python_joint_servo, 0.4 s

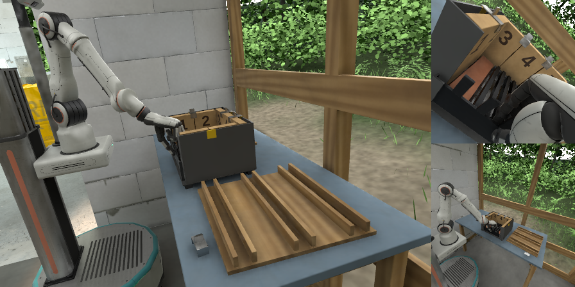R joints 40 5 139 91 25 -139, 486 -230 97, 11 -12 -99, 99 1 11, 1, tips 22 54 176, 34 76 178, 9 77 178, -14 61 79, -32 59 72. Torso joints 470. Base. Camera 416 -1316 475, 21 92 -32, 96 -26 -11
arm.servo_j([0.696, 0.082, 2.425, 1.594, 0.442, -2.428])
arm.gripper.move(0.001)
arm.move_thumb(0.022, 0.054, 0.176)
arm.move_index(0.034, 0.076, 0.178)
arm.move_middle(0.009, 0.077, 0.178)
arm.move_ring(-0.014, 0.061, 0.079)
arm.move_little(-0.032, 0.059, 0.072)
torso.move(0.470)
base.move(0.000, 0.000, 0.000)

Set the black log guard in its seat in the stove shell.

arm.servo_j([0.695, 0.076, 2.426, 1.581, 0.441, -2.412])
arm.gripper.move(0.000)
arm.move_thumb(0.023, 0.061, 0.175)
arm.move_index(0.033, 0.073, 0.177)
arm.move_middle(0.009, 0.074, 0.176)
arm.move_ring(-0.015, 0.061, 0.079)
arm.move_little(-0.031, 0.059, 0.071)
